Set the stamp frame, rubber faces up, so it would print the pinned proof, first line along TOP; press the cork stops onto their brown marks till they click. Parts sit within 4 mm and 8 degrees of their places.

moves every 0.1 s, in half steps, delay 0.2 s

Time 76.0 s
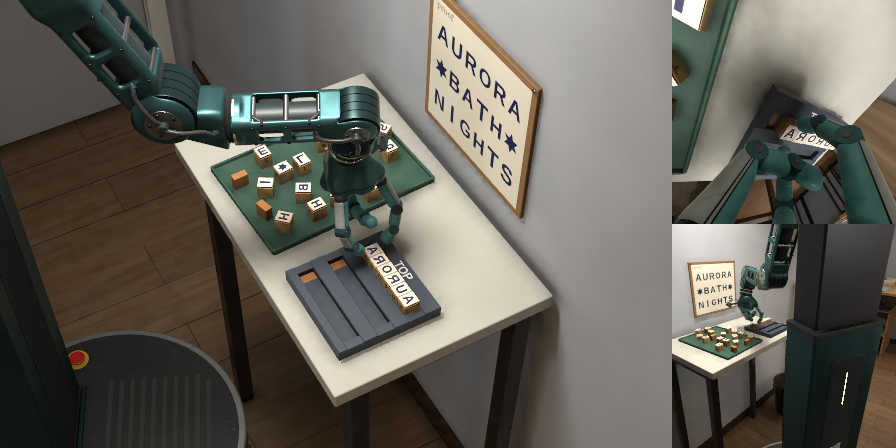C548 R503826533521592467546461420039t500530607i523513653m477513653e434760537

R431500569495422497500
R426502576495414495500
R424502576497410496500
R428502576497410496500i500500499
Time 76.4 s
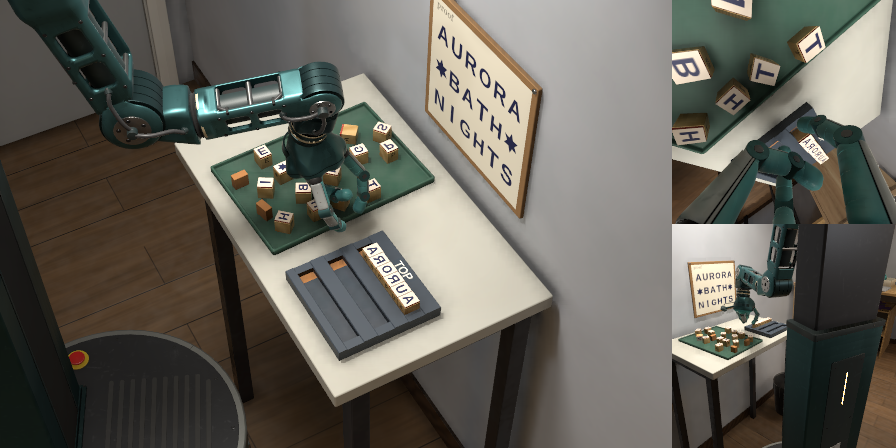C548 R489824547539590481580457458039t500530607i523513653m477513653e416766541

R432502575499410494500
R434502573501412494500
R441506567501420496500
R451508557501432496500
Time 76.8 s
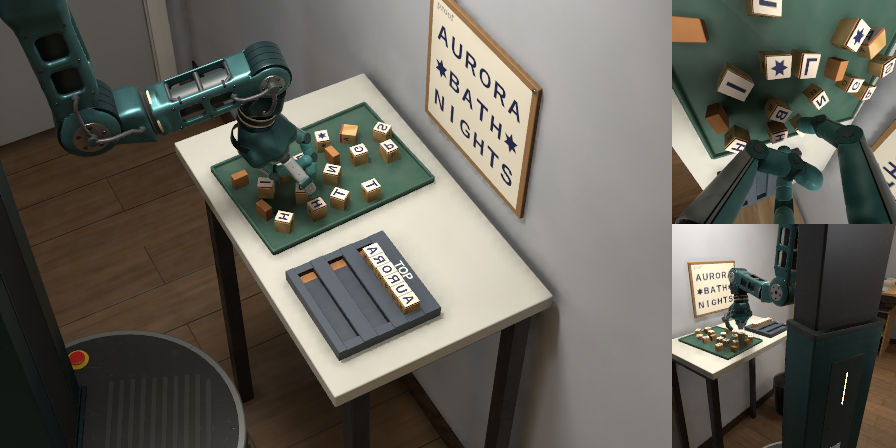C548 R476824562546589506588454511039t500530607i523513652m477513653e404768540

R470510538502454498500
R485512519500476500500
R495508507500490500500
hold
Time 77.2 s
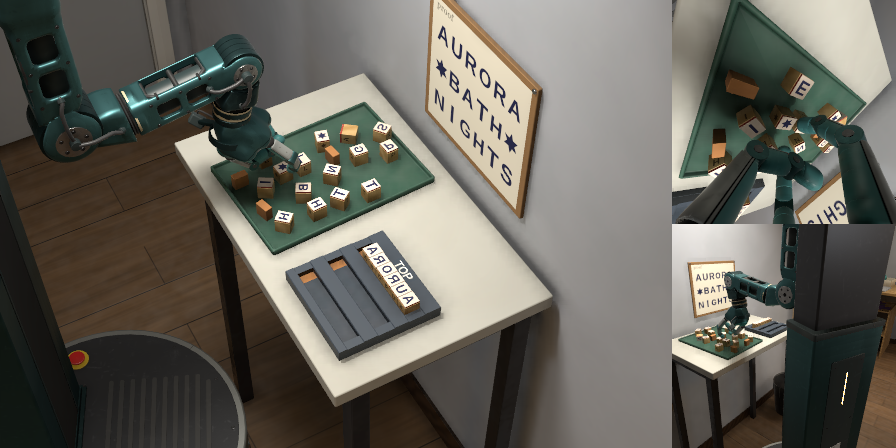C548 R467826573541587525574451546039t500530607i523513652m477513653e397768537

R500500500
hold
hold
R502508502
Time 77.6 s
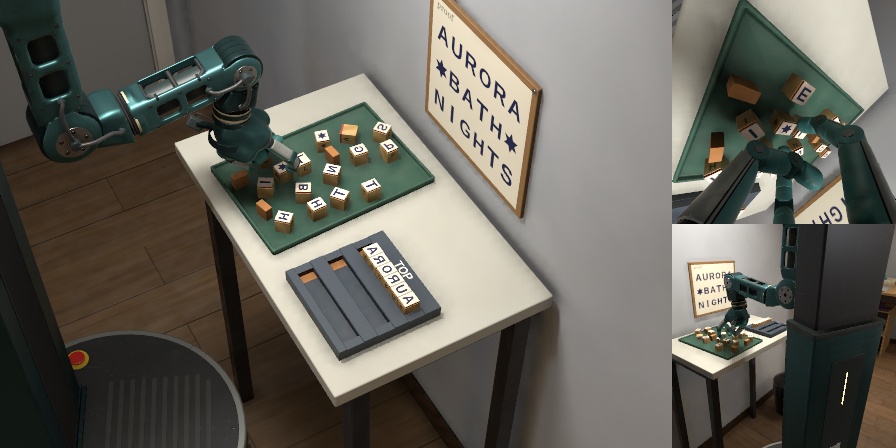C548 R466826574541587526573451548039t500530607i523513652m477513653e397768537

R503518504500502500500
R500522502
R500518500
R500514500
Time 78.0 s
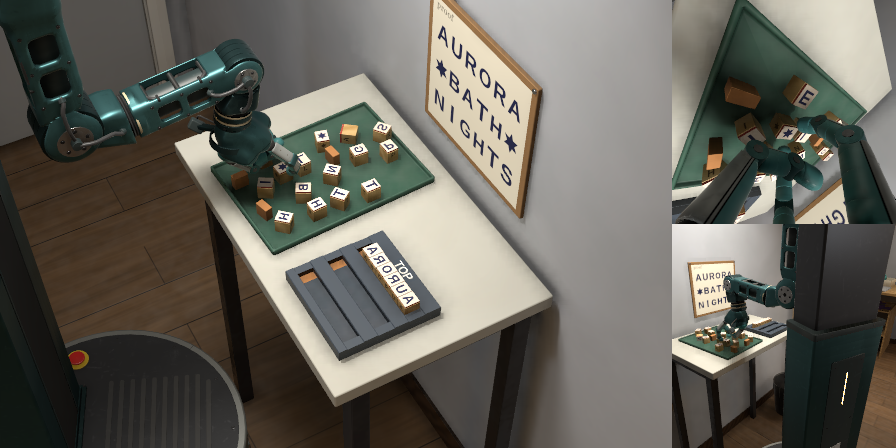C548 R467830574541587526573451547039t500530607i523513652m477513653e397768537

R500508500
hold
hold
hold
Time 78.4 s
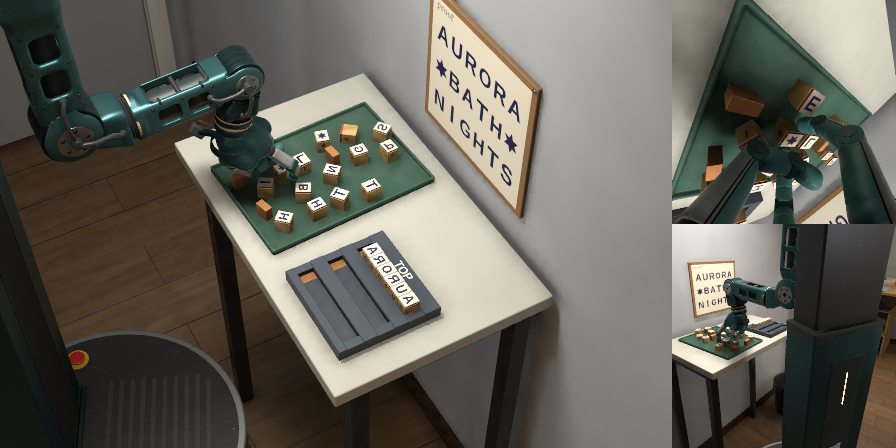C548 R467832574541587526573451547039t500530607i523513652m477513653e397768538

Ri492495501m508495501
hold
Ri492495501m508495501
Ri490494499m511494498
Ri491495500m511493498
R500502500m512493497
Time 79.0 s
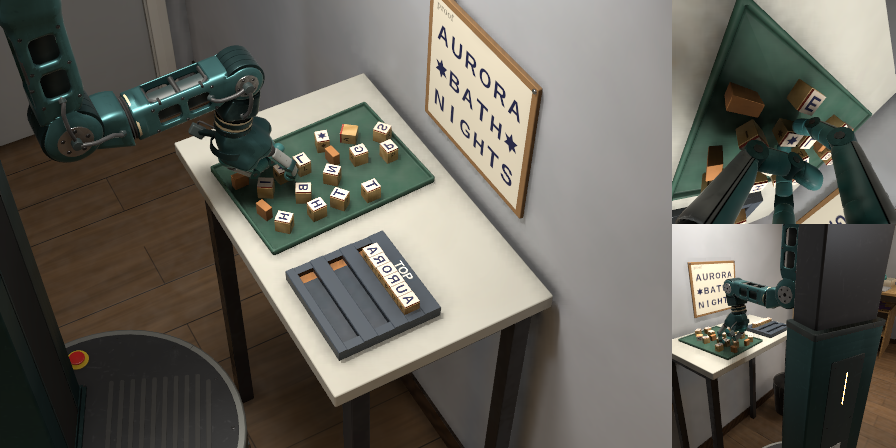C548 R467831574541587526573451547031t500530607i518510654m482510655e397768537

Ri489494498m512493496
Ri488493496
hold
hold
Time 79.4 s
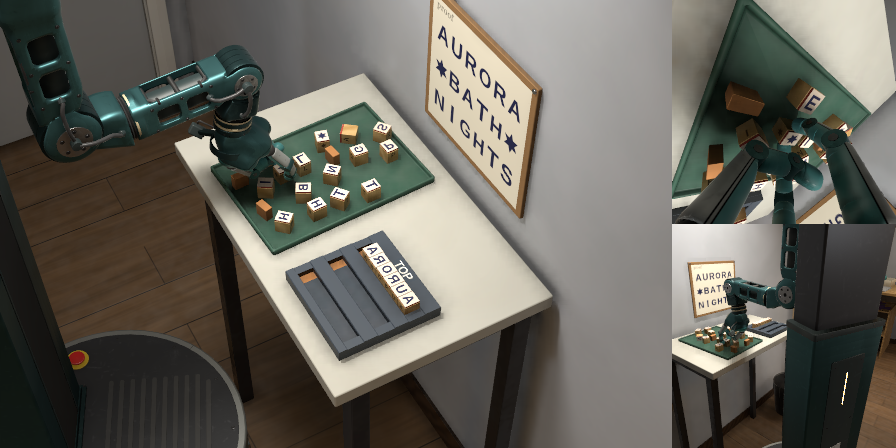C548 R467831574541587526573451547029t500530607i517510657m484510656e397768537

R500494500
R500482500
R502466498
R505458491502500498500
R515462469503502495500
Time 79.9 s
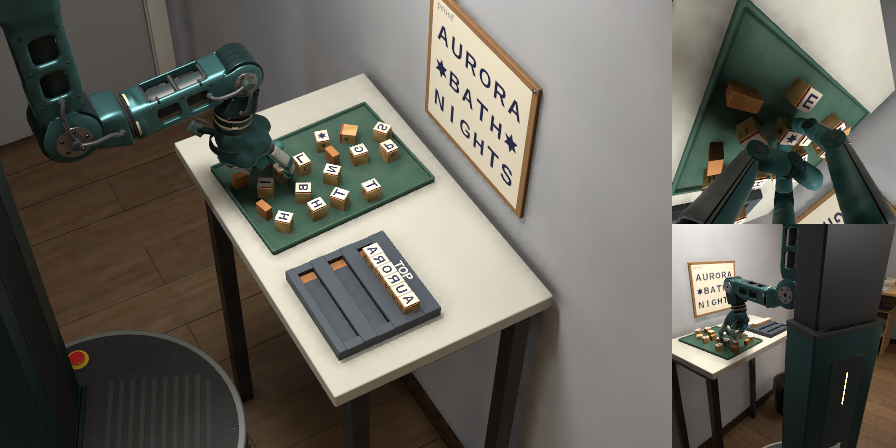C548 R467829574541587526574451547029t500530607i517510657m484510656e397768537

R528474442503502493500
R542486414501502494500
R550496394499504494500
R555500385497504496500
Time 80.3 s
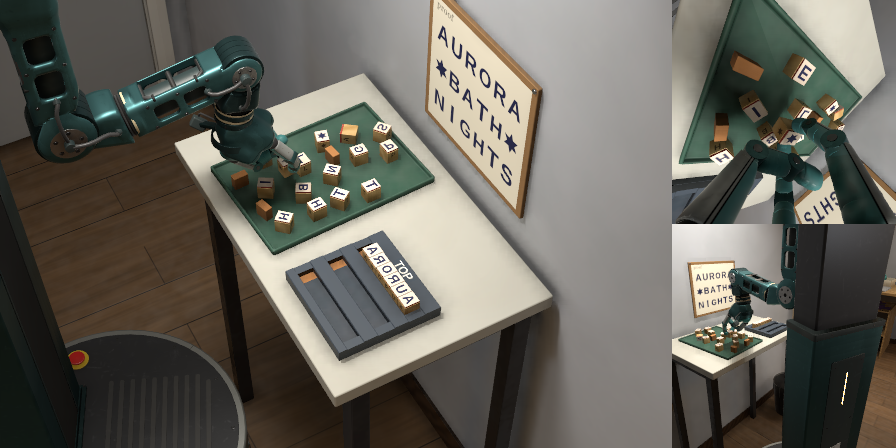C548 R471821565544585528572448546029t500530607i517510657m484509656e396768537

R557500384496504499500
R557500384496506499500
R557500384496506499500
R557500382494504501500
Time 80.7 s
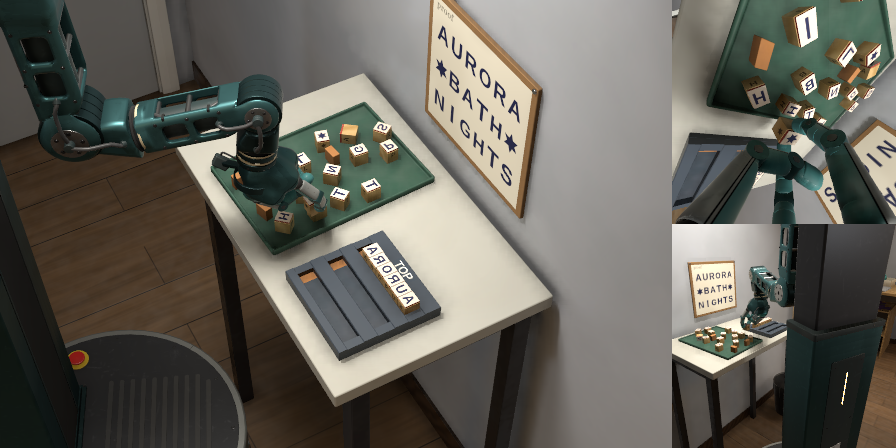C548 R482821544546585526572447544029t500530607i517510657m484509656e402768537

R559500382494504503500
R559500384497506505500
R554498391499506506500
R543498411499504508500
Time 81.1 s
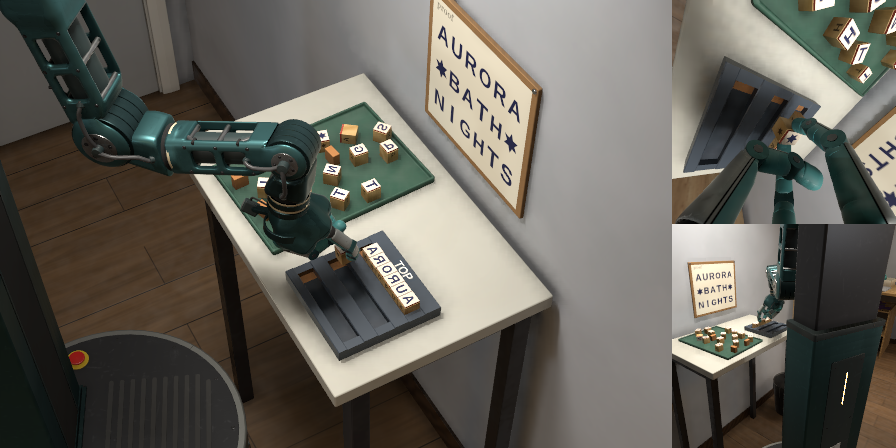C548 R494821518547585523574448543029t500530607i517510657m484509656e417766532

R530502438499502508500
R515510469
R505518491498502502500
R500522500
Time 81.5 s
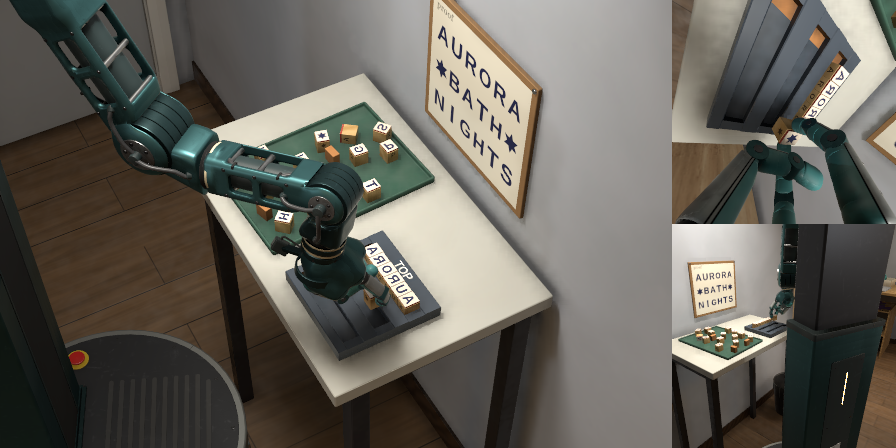C548 R503821499542588522578452541029t500530607i517510657m484509656e433759521

R500518500
R500510500500500500500
hold
hold
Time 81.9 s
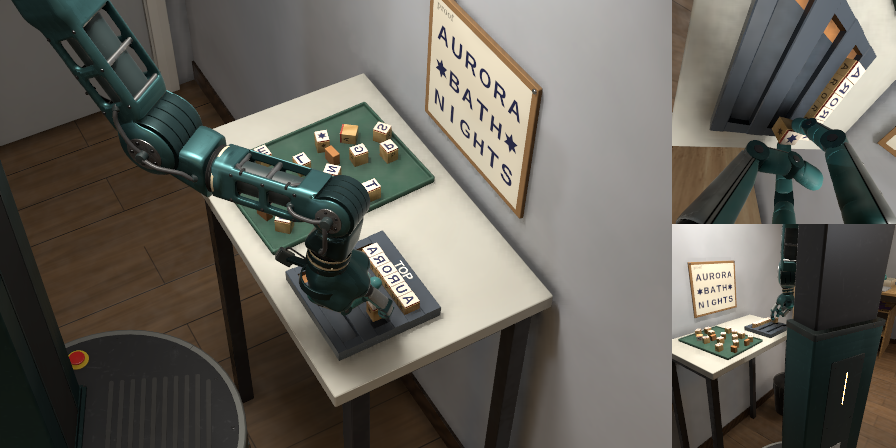C548 R504825498542588521578453541029t500530607i517510657m484509656e434758520

R500500500
hold
R500504498500496500500
R501506494502494500500
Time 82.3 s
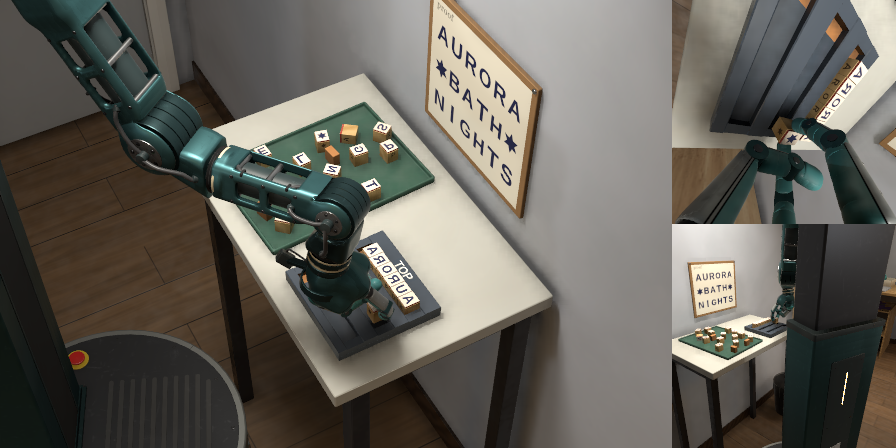C548 R504826498542588522578453541029t500530607i517510657m484509656e434758520

R501508494
R501512496
R502512498
R502508498
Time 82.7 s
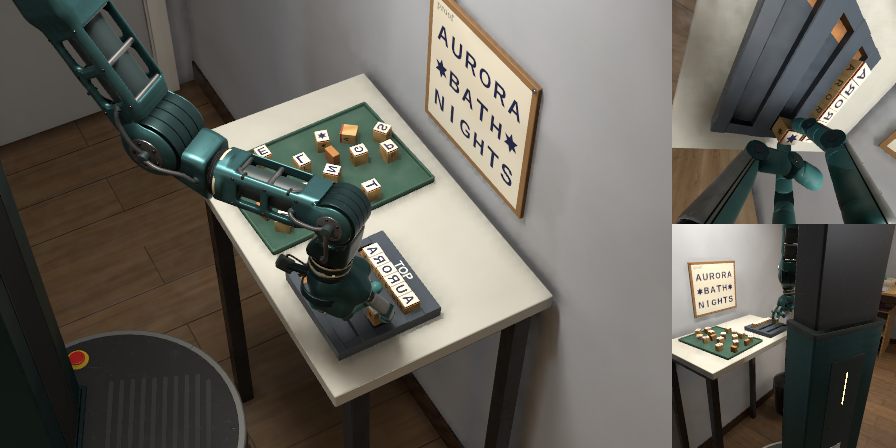C548 R504827497541588524577453543029t500530607i517510657m484509656e436757519

R502504498
R502504498
hold
R500502500
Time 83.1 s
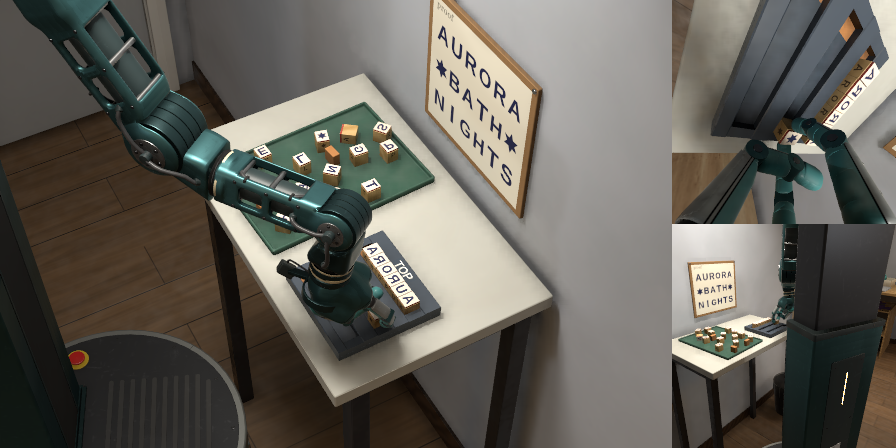C548 R504829496541588524577453542029t500530607i517510657m484509656e436757519

R500502500
hold
hold
Ri507504500m493504500
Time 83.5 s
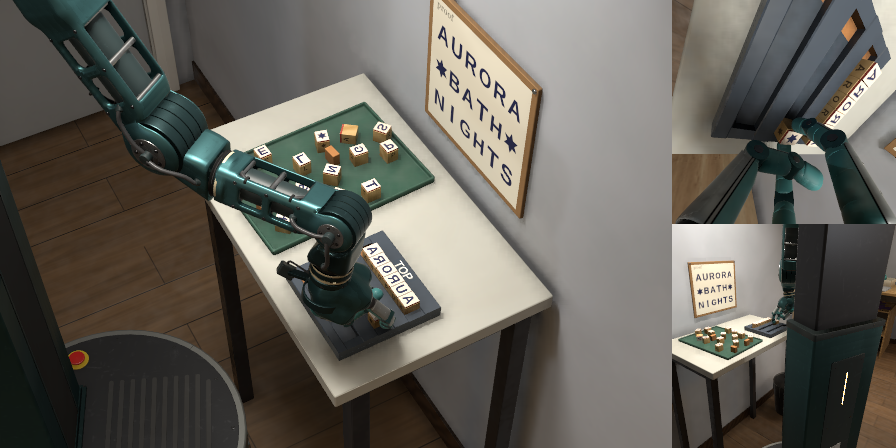C548 R504830496541588524577453543029t500530607i517510657m484509656e436756519

Ri508505499m492505499
hold
Ri506503499m494503499
Ri501501498m499501499
Ri499499497m500500498
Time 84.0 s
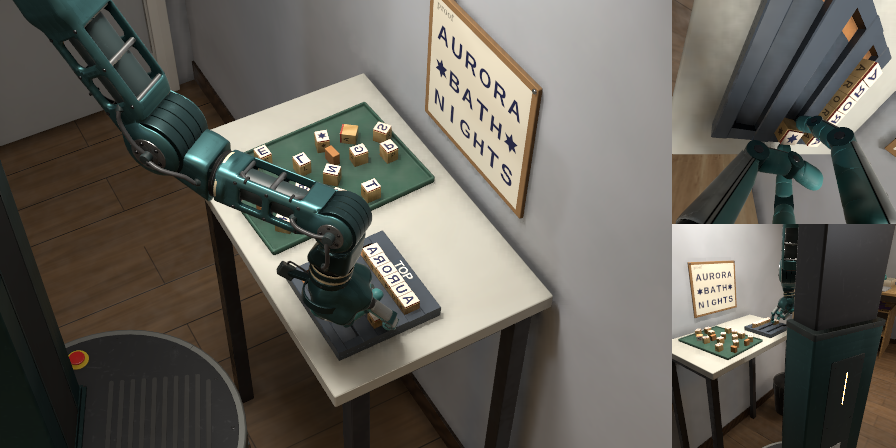C548 R504830496541588523577453542040t500530607i524514656m477513655e436756518

hold
Rm500500498
Ri500500499
hold
hold
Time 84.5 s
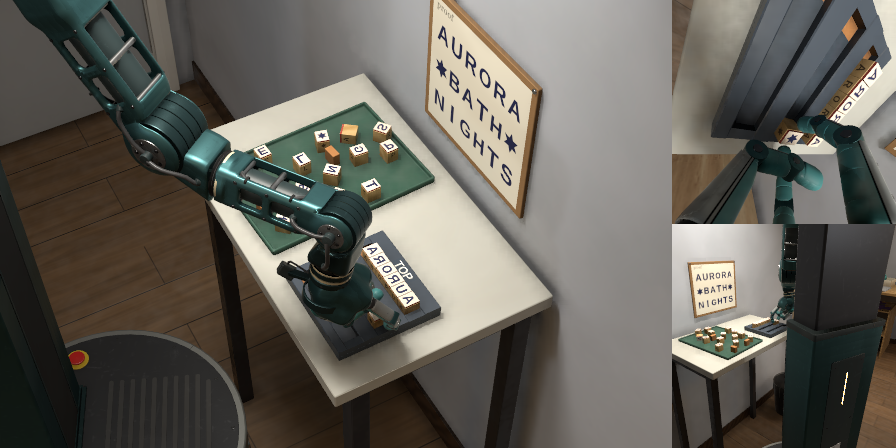C548 R504830496541588523577453542039t500530607i523513653m477513653e436756519

R500490500
R498480502
R494474511498494500500
R488476526498486502500
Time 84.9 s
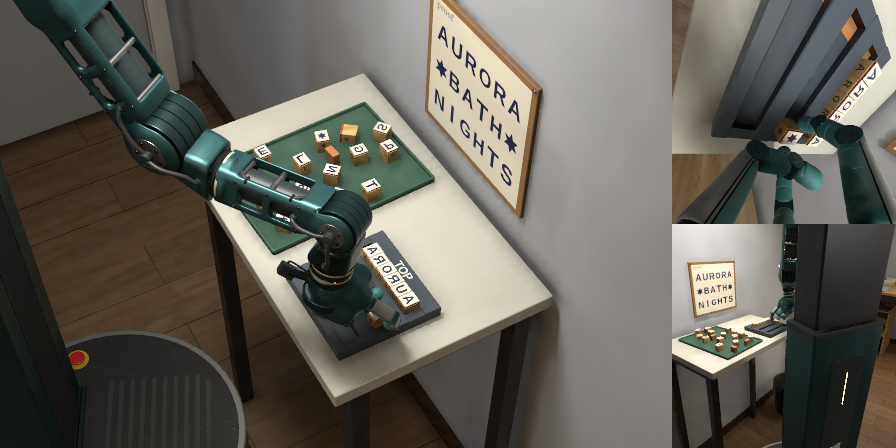C548 R504829496541588523577453542040t500530607i523513653m476514653e436757519

R477484555498472502500
R466494585498458502500
R457500605498450502500
R457500611498446502500
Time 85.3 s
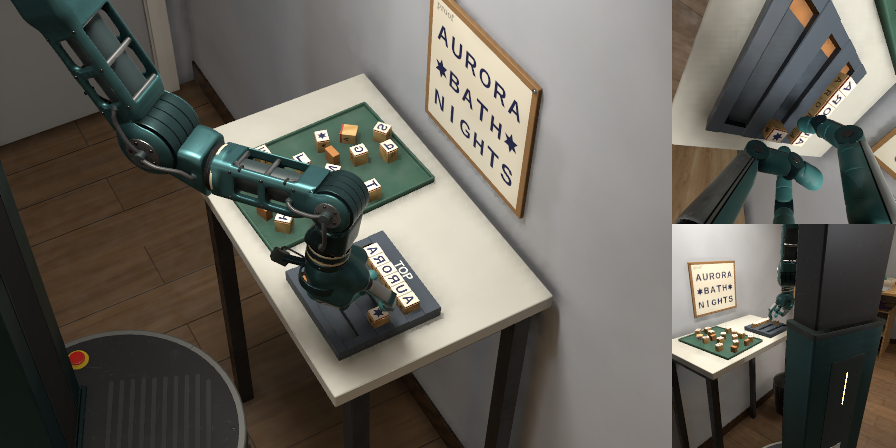C548 R502824502537589527572454551040t500530607i523514653m476514653e432759522

R455500613496444503500
R455500615496444503500
R456500617496444503500
R457500615498446502500
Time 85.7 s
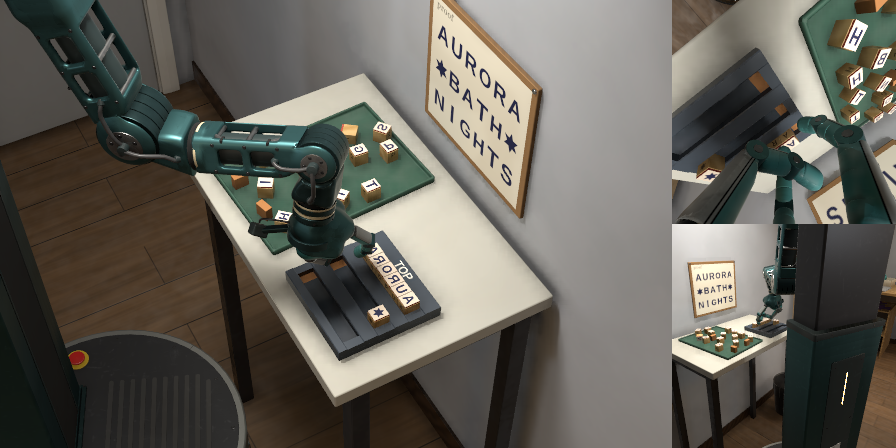C548 R492824526523590536548457577040t500530607i523514653m476514653e422764532

R460502607498450500500
R466504593498456500500
R477508565500470500500
R488512535500484500500
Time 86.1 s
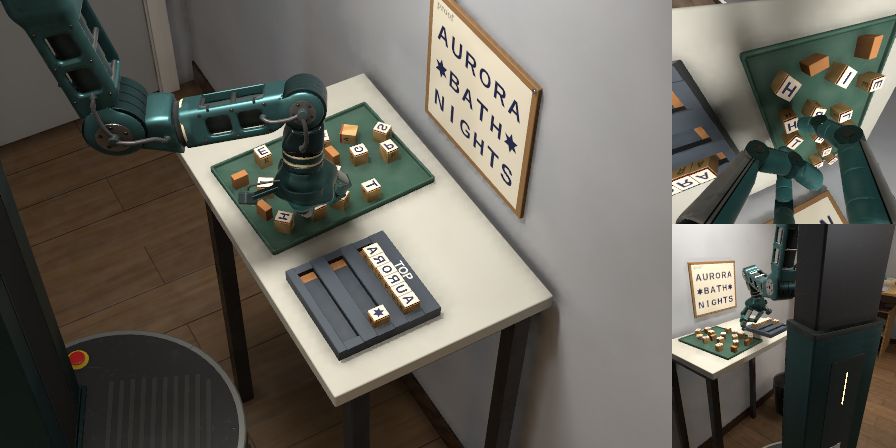C548 R481824553505592539510461591040t500530607i523514653m476514653e414767540

R494508513
R498502502502498500500
hold
hold
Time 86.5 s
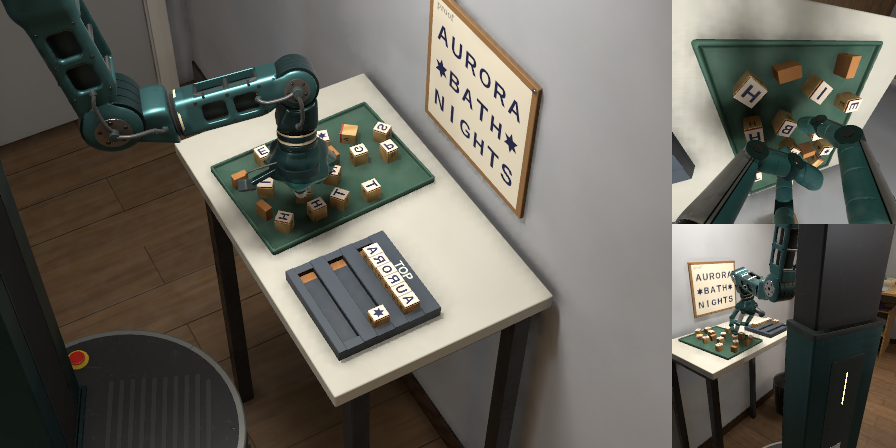C548 R478826560500592538500462592040t500530607i523514653m476514653e413767541

R502508500
R502518500
R502522500
R502518500
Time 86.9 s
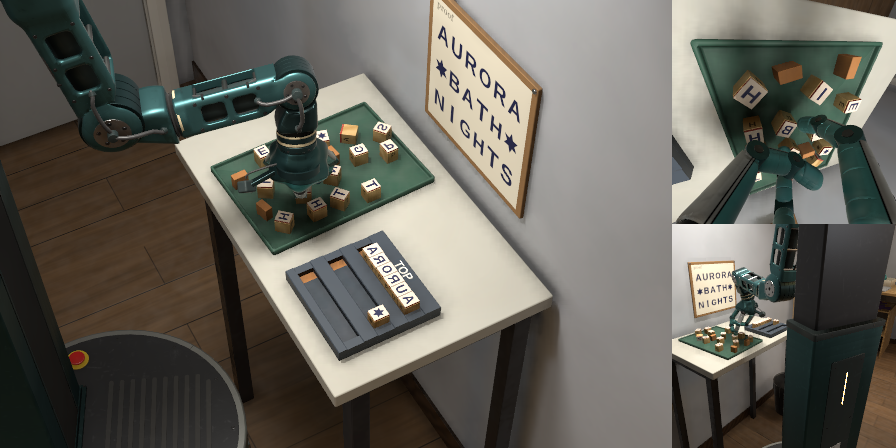C548 R478827560500592539500461592040t500530607i523514653m476514653e413767541

R500512500
R500508500
hold
hold
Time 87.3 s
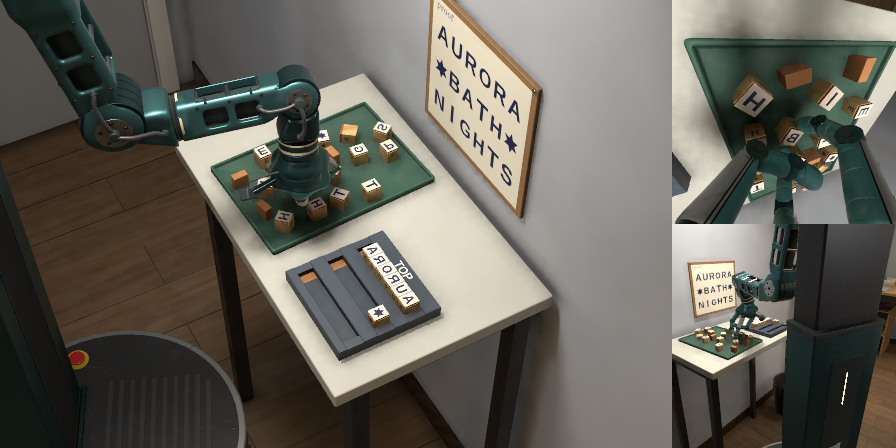C548 R478830560500592539500461592040t500530607i523514653m476514653e413767541

R500500500
hold
Ri491495500m508495500
Ri491495501m508495501
Ri491495500m509495501
Ri490494499m509495500
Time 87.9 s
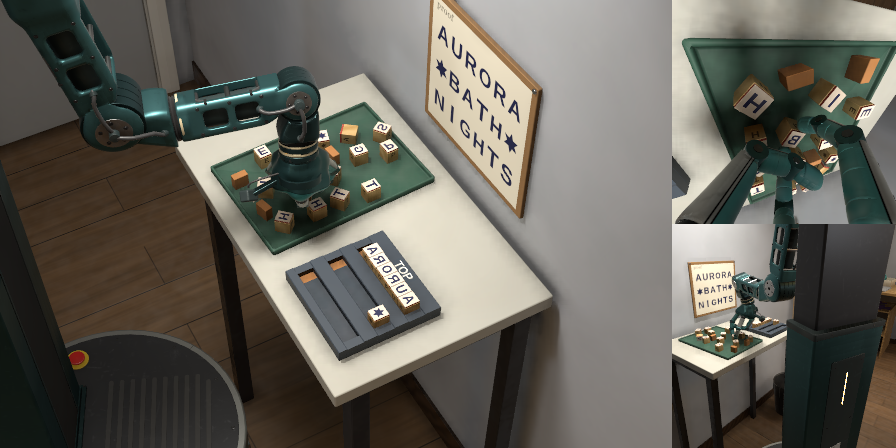C548 R478831560500592539500461592038t500530607i522513653m477513653e413767541

Ri489493498m510494499
Ri488493497m512493498
Rm512493497
hold
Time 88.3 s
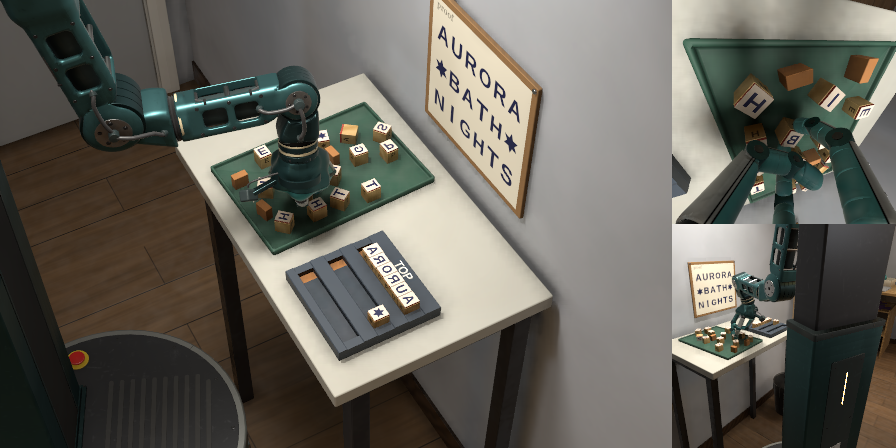C548 R478831560500592539500461592033t500530607i519511656m481511656e413767541

hold
hold
R498494500
R498480500
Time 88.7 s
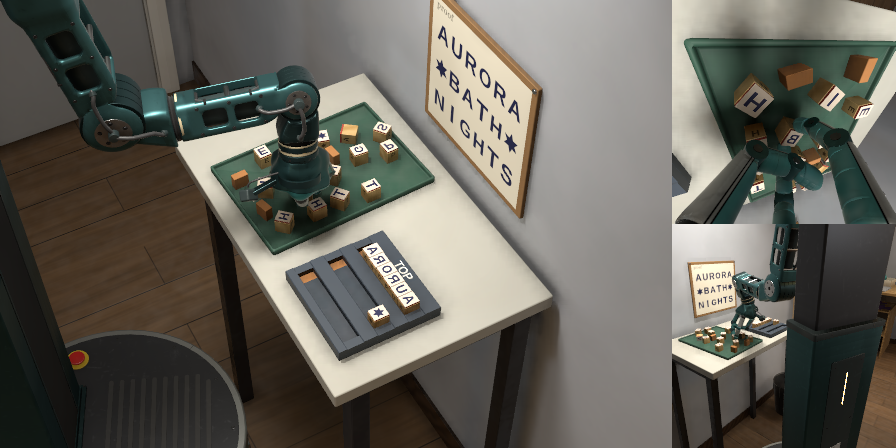C548 R478831560501592540500460592032t500530607i519511657m481511657e413767541

R500464498500502498500
R501456494501510494500
R504462477504532489500
R509474458506554489500
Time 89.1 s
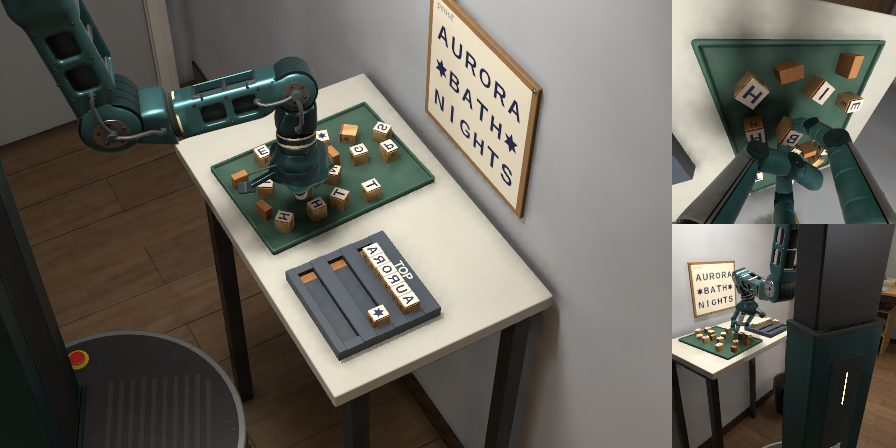C548 R478825560502592539501461592032t500530607i518511657m481511658e413767541

R512488443508576488500
R517498434508590490500
R521502433507596495500
R523504435508598499500
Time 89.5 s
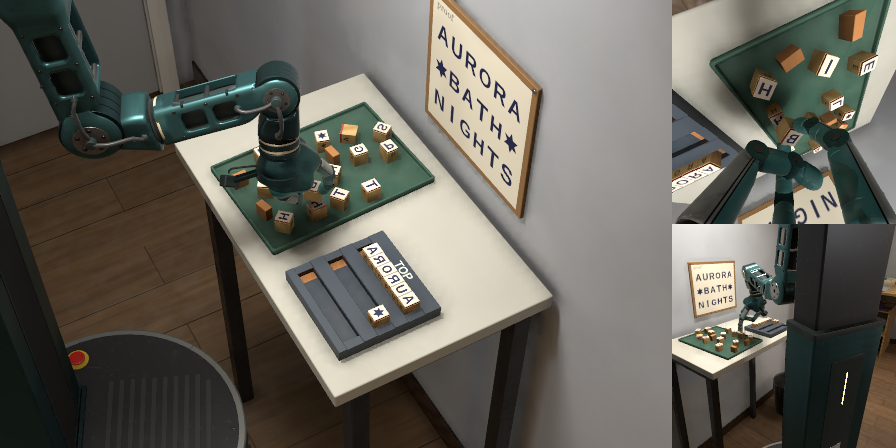C548 R482820548532588535544454577032t500530607i518511657m481511658e406768538

R525504437510598500500
R525502437510598500500
R528502438508598501500
R534500437510598500500
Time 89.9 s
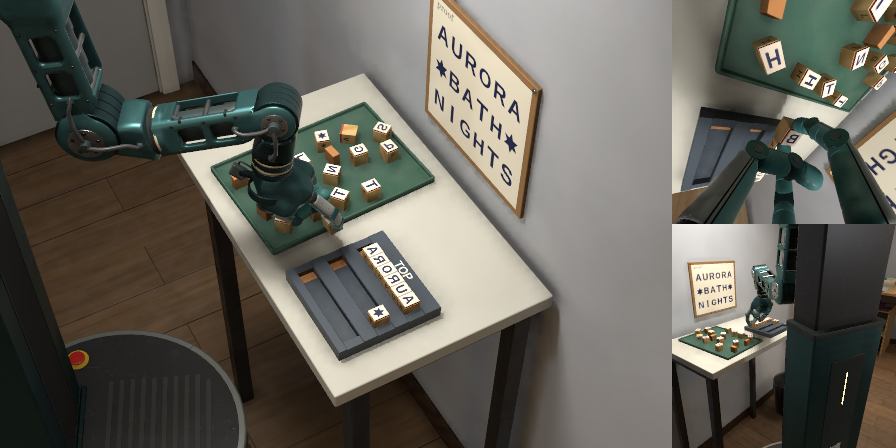C548 R487821534549586510583450525032t500530607i518511657m481511658e408768537

R536500437510598500500
R538498437511598502500
R540496438511596506500
R540496438510592508500
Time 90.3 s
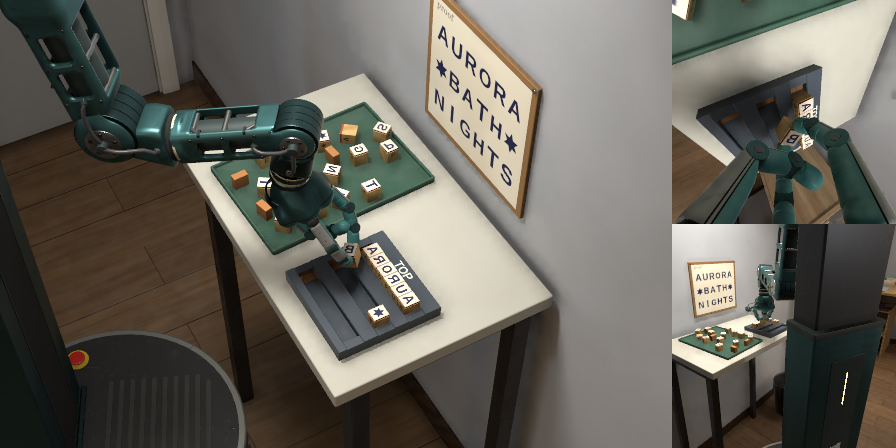C548 R494821521547587484580450467032t500530607i518511657m481511658e414766535

R534498449508576511500
R524500463508554513500
R513508480506530511500
R505518491503510508500
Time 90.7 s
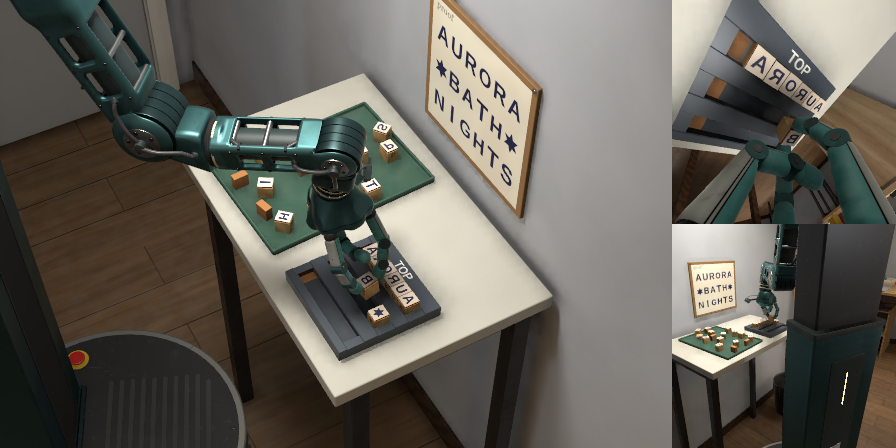C548 R501821509525591467548459423032t500530607i518511657m481511658e430762530

R500522498501502504500
R498518500
R500510502
hold
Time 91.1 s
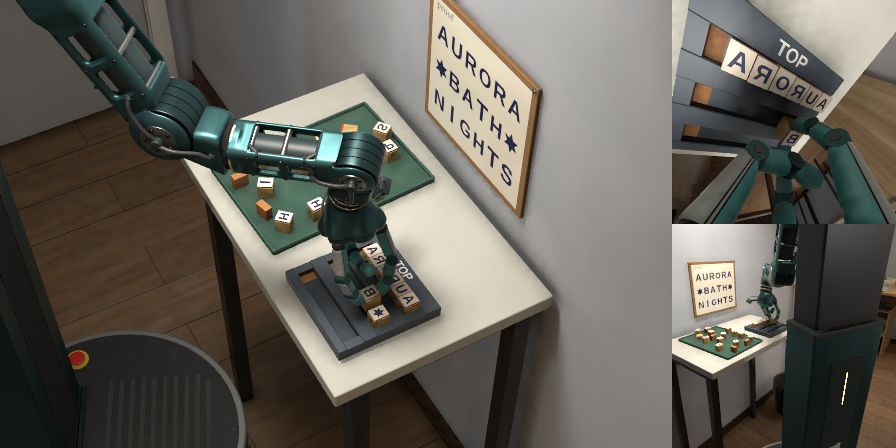C548 R502825507517593467543463418032t500530607i518511657m481511658e436758528

R500500500
hold
hold
R500504498500502500500
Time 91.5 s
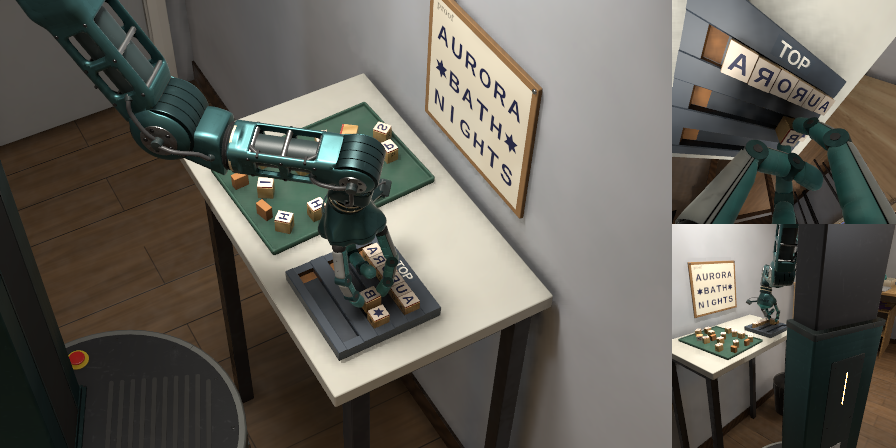C548 R502825507517593467543463418032t500530607i518511657m481511658e436758528

R501506496498504500500
R501508496
R504510497
R502512498
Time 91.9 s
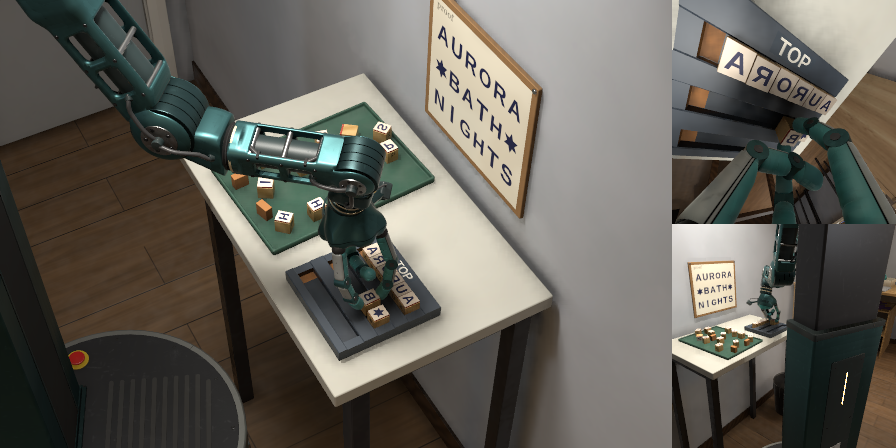C548 R502826506516593466542462417032t500530607i518511657m481511658e437758528

R501508496
R501506496
hold
R500502500
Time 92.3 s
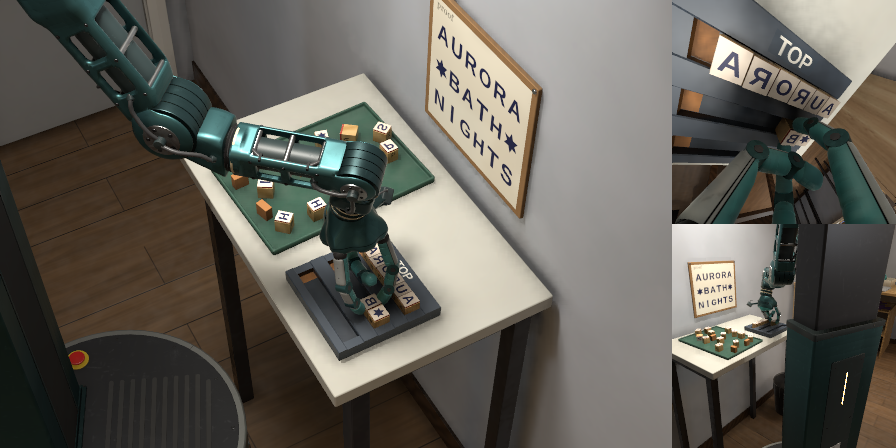C548 R503828506516593466542462417032t500530607i518511657m481511658e437758527

R500504500
hold
hold
hold
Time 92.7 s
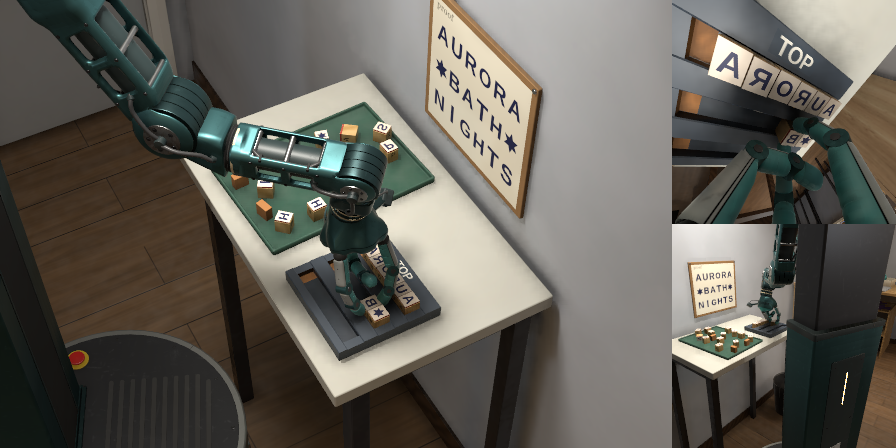C548 R503829506516593466542462417032t500530607i518511657m481511658e438757527

Ri502501500m495503498
Ri504502500m492505499
Ri505503500m492505499
Ri505503500m492505498
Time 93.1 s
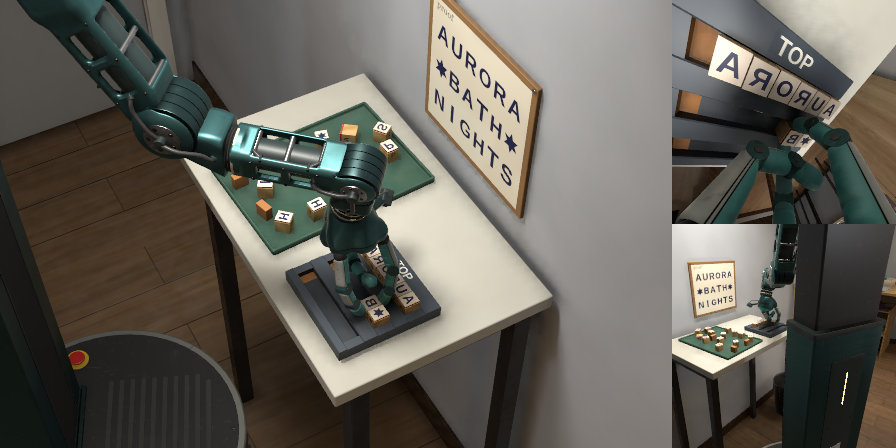C548 R503829506516593466542462417034t500530607i519511657m480512657e438757527

Ri501501499m497502497
Ri500500498m502499497
Ri499500497m504498498
hold
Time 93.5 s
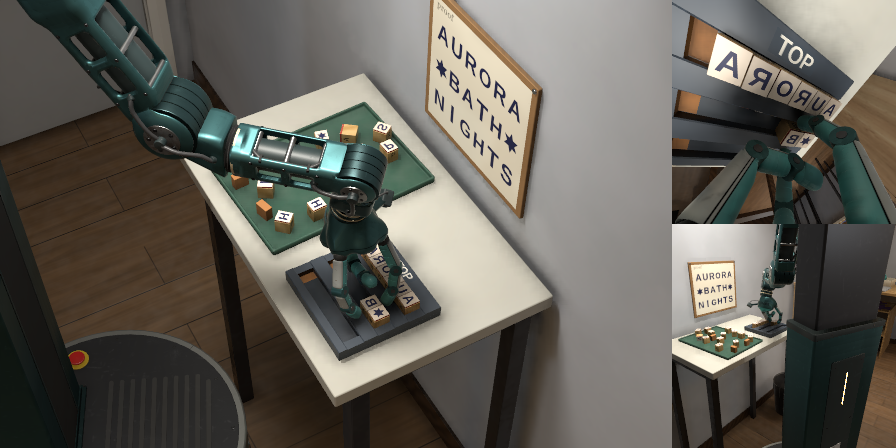C548 R503829506516593466542462417043t500530607i523513656m472516654e438757527

Ri501501498
hold
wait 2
R500490500
R500480500
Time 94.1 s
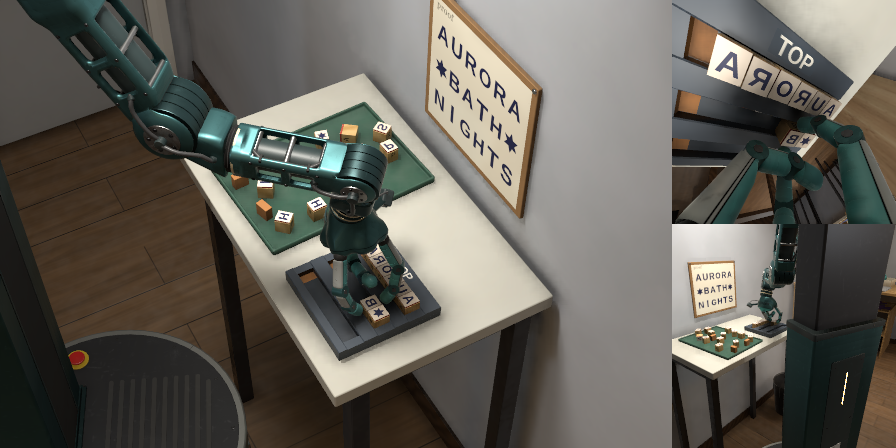C548 R503829506516593466542462417040t500530607i523513653m476514653e438757527

R500474500
R500474502
R498482514498496500500
R496492533498490498500
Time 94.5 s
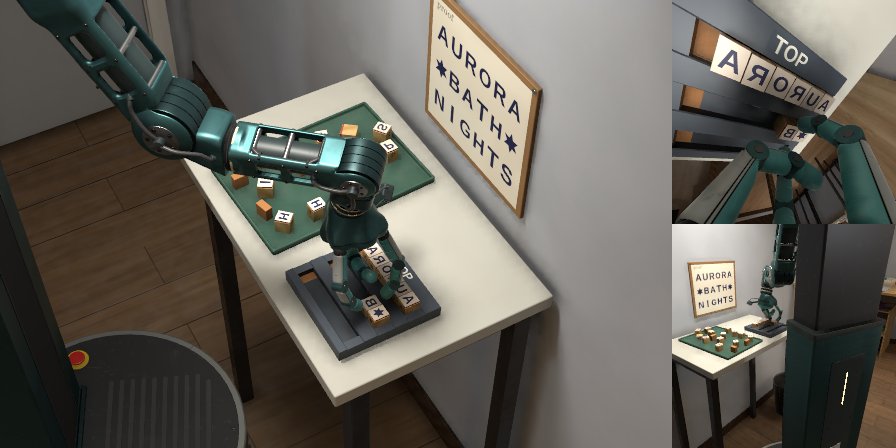C548 R503825506516593466542462417040t500530607i524514653m476514653e437758527

R493498566495482497500
R488502595493474495500
R485502614491468494500
R485502620491466494500
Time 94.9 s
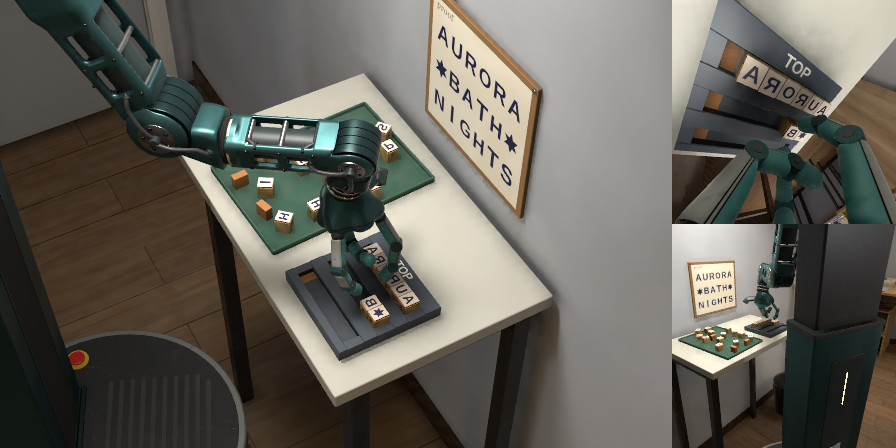C548 R502823513520592466547460421040t500530607i524514653m476514653e434760531

R485502622493466493500
R487502620492466491500
R487502620494466491500
R487502620494466491500
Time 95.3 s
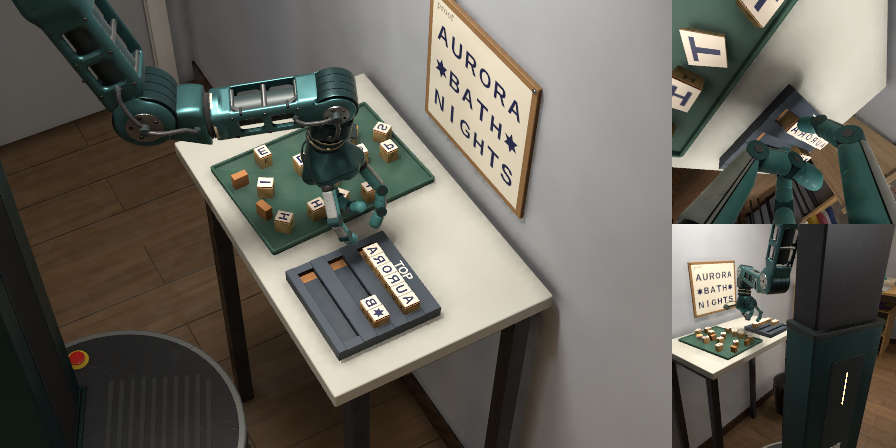C548 R499823539533588466563453438040t500530607i524514653m476514653e425763541

R487502620496466489500
R487502620496464489500
R487502620496464490500
R488502618496466490500
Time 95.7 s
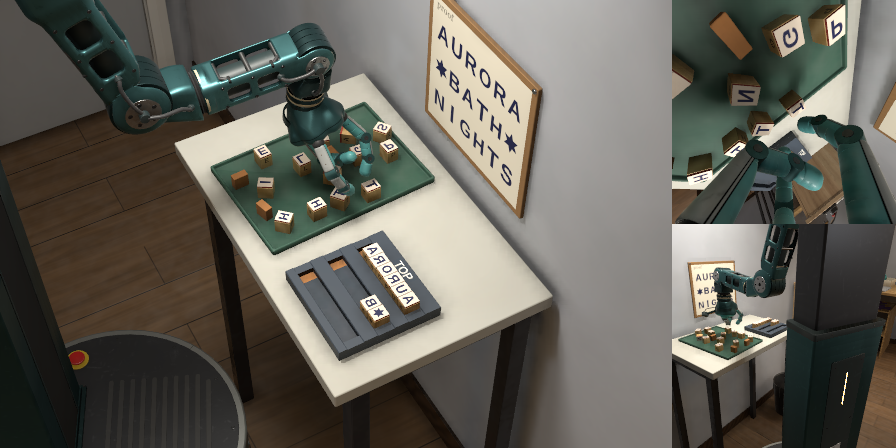C548 R496824565548583472572445458040t500530607i524514653m476514653e421764548

R490506607498468490500
R492510591499472492500
R492512560499482496500
R496512533502490498500
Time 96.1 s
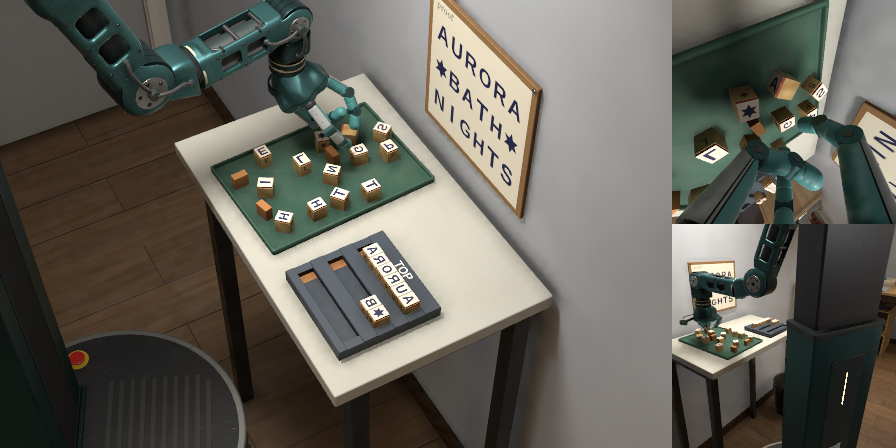C548 R494825593561578484575437481040t500530607i524514653m476514653e421762558

R498508513
hold
hold
R500506500
